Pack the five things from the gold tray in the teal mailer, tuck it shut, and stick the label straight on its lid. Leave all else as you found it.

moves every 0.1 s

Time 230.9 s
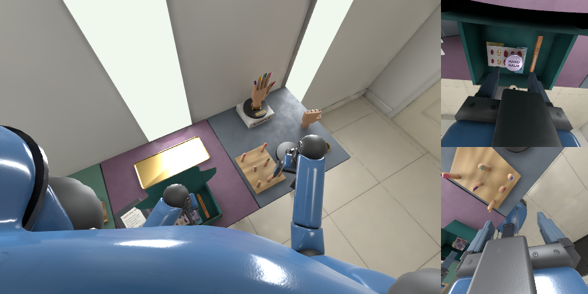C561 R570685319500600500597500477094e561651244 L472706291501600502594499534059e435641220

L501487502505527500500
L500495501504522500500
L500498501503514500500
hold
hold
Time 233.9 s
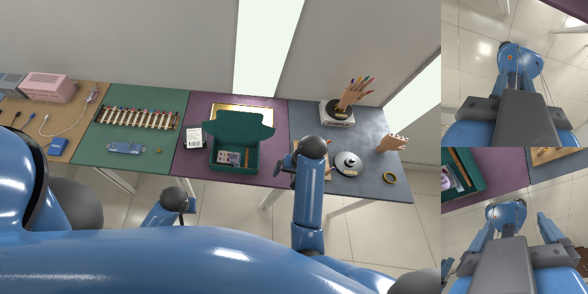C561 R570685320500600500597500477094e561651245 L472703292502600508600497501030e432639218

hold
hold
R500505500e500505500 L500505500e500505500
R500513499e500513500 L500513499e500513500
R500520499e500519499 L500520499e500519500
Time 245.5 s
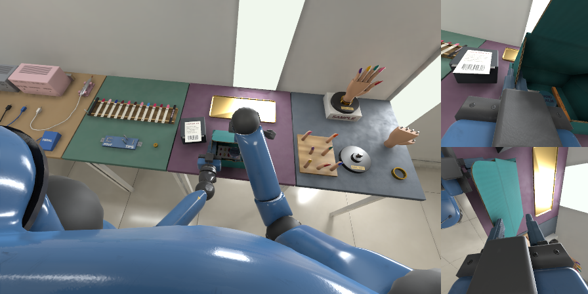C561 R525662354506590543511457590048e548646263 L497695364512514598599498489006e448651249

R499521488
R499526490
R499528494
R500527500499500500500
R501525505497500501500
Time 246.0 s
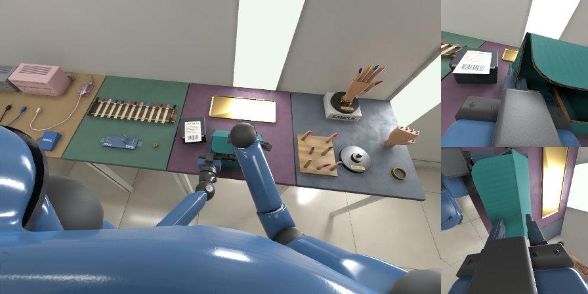C561 R524675351506590542511457590048e550648257 L497695364512513598599498488006e448651249

R501521508495501501500
R501515508495501501500
R501509506497500500500
hold
hold
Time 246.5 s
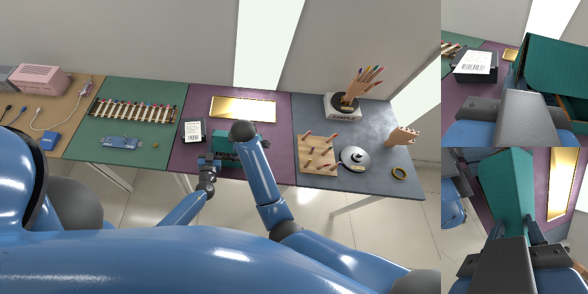C561 R524680354505593537511463592049e549647261 L497695364512514598599498489006e448651249

hold
L500499500500500500514
hold
hold
hold
hold
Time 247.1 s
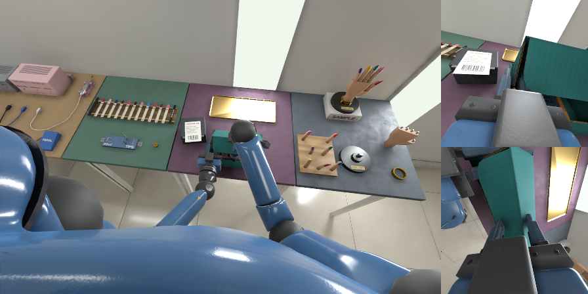C561 R524681354505593537511463592049e549647261 L497695364512513598599498489020e448651249

L500501499
hold
hold
L499499492
L497497477
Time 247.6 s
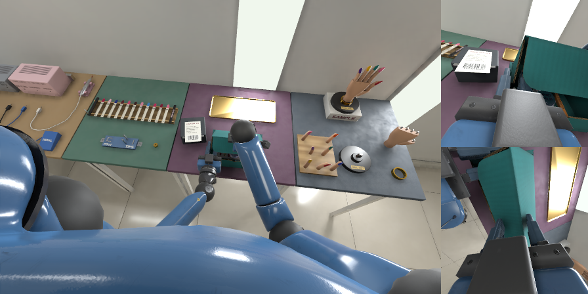C561 R524681354505593537511463592049e549647261 L496695361512514598599498489020e447651248

L494496468499500502500
L492496469497501504500
L488496477494502507500
L484497487491504512500
L484497495490506514500
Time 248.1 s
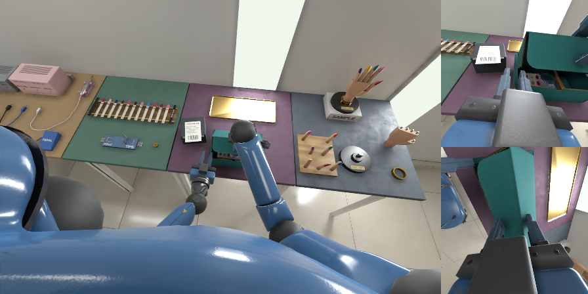C561 R524681354505593537511463592049e549647261 L490693349513526596598511484020e437647236

L487497500490506512500
L490497503491505511500
L492496506493505510500
L493496509493505509500
L494495511493506509500
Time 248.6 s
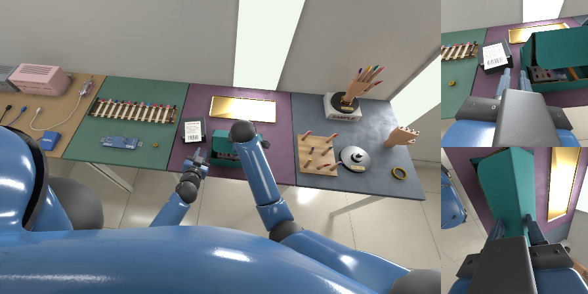C561 R524681354505593537511463592049e549647261 L485690352516543589592526471020e440646230

L495494513492507509500
L497493516491508510500
L498493519491510511500
L502491528488514514500
L507489538484520517500
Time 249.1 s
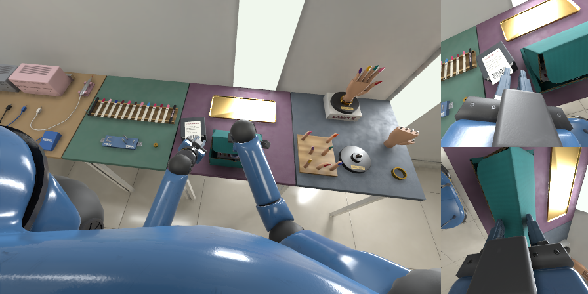C561 R524681355505593537511463592049e549647261 L483687362520560577580536451020e450650240

L515489545482525517500
R501501501 L525493547481528516500
L536499544483530514500
L546506538484530511500
L549512530487528508500
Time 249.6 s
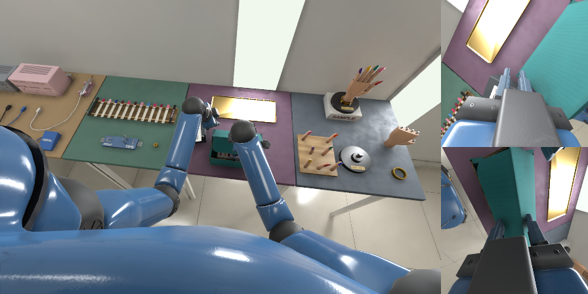C561 R525681354505593537511463592049e549647261 L503685387531588535526527407020e462647286

L546517523490524504500
L542522517492520502500
L534528510494516502500
L525534504495511501500
L514534497496507500500
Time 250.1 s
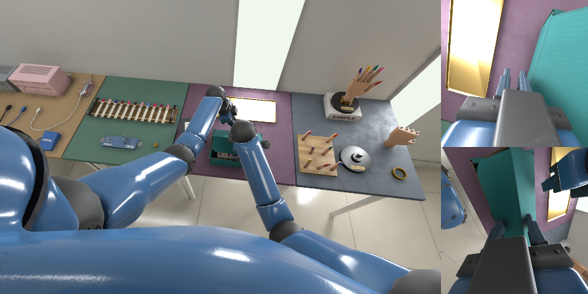C561 R524681354505593537511463592049e549647261 L521699393535593512495515401020e474632312

L504528491496503500500
L499517488496501500500
L498506489497501501500
L498502492498501501500
L499502493498501500500
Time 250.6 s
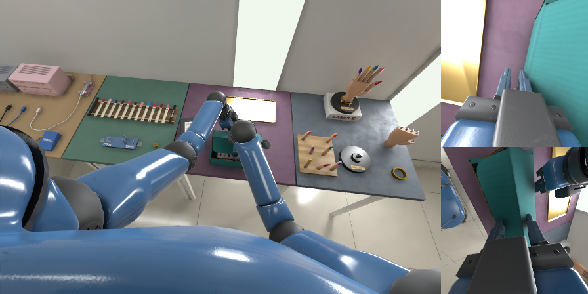C561 R525681354505593536511463592049e549647261 L521706389535593505490509401019e475630313

hold
L500502496
hold
hold
R500504502
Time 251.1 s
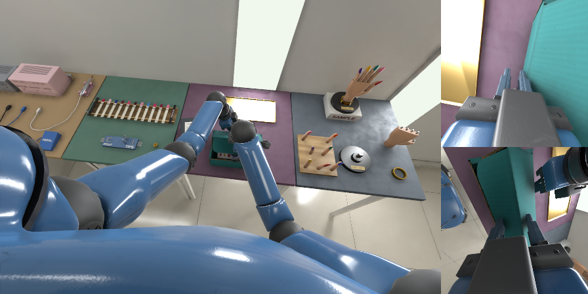C561 R525681354505593536511463592049e549647261 L522706388535593504490508401019e475630313

R500509502503501500500
R500515501508501499500
R500518498512500499500
R499517496514500499500
R499517495515500498500
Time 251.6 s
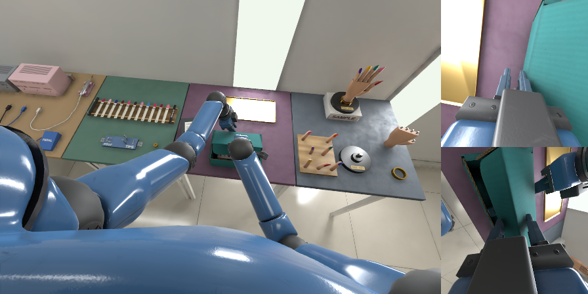C561 R524689353507585553511447584049e552649252 L522706388535593504490508401019e475630313

R500517495516500498500
R500516495514500499500
R499512496504500500500
R499507496493500501500
R499504497486500502500 L499502499
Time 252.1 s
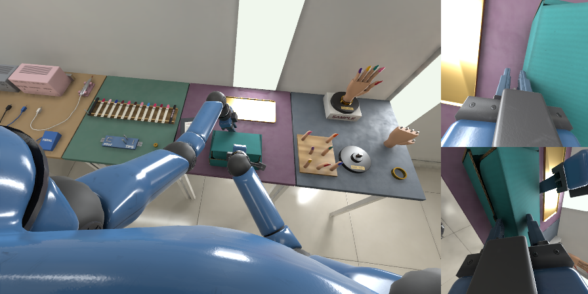C561 R524695350508581558510441580050e555651244 L521706388535593504490508401020e475630313

R499503496483500502500
R499504497481500502500
R500505496481500503500 L499500500500499500504
R500505496481500503500 L497492505501498499500
R500506496481500502500 L491484511503497497500
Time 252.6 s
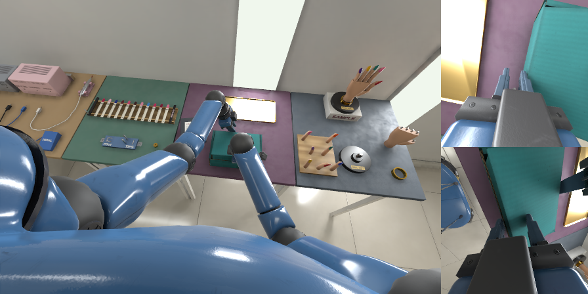C561 R524697348503596527512473596049e551648256 L520704389536593505492509401024e474631312

R499508496481500502500 L477480513503493493500
R499511497482500502500 L461482512502490489500
R499512498488500501500 L446485511502488485500
R500511499495500501500 L437486509503486483500
R500507499 L433486505506484483500
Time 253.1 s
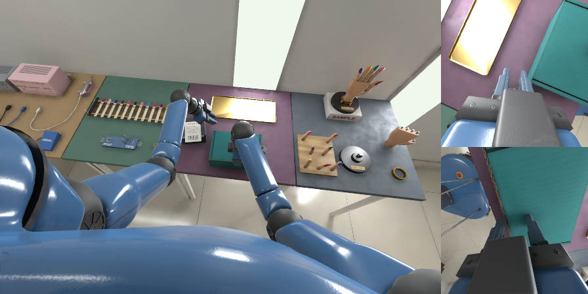C561 R524702347501600505512495599049e549644268 L494694395555581521517514402024e459638305

R500501499 L433485500508483484500
R500490499 L434484494510482485500
R500479501500500500460 L436484490512481487500
R500477506500500500460 L446487486513480492500
R500480513500500500460 L459492483512479497500
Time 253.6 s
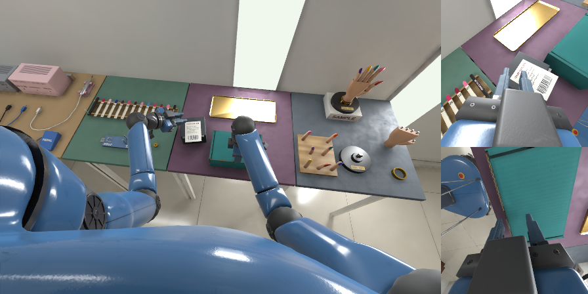C561 R524695349500600505512495599043e548643269 L461686390557559557553525419024e449648283

R501483523 L481499483509481504500
R501485532500500500464 L502504484507484511500
R501487533 L518505484508487517500
R501488531 L525504483509489521500
R500489527 L524501482510491521500
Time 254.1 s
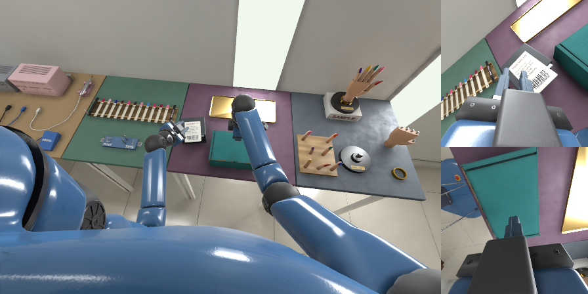C561 R524688363500600505512495599000e545635284 L464688382526559576562550440024e455652257

R500490522 L518498482511494519500
R499492518 L513497483511495517500
R499495512 L510498485511496516500
R500498505 L506501485511498515500
L504503485511499514500
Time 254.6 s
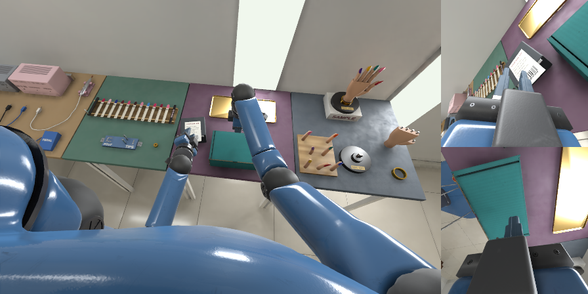C561 R524684372500600505512495599000e544628292 L471688372500544590543581460024e451650243

L502506486510500514500
L500509487510501514500
L499511489510501514500
L498512491509501514500
L498511494510501514500
